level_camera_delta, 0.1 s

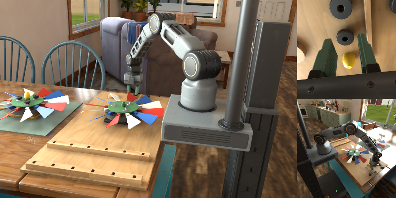R -66 538 1558, 0 100 0, 97 0 -22, 35. Base. Camera 1353, 1 35 94, 100 -4 0

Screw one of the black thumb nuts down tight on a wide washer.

R499507500501500500500 B500500500
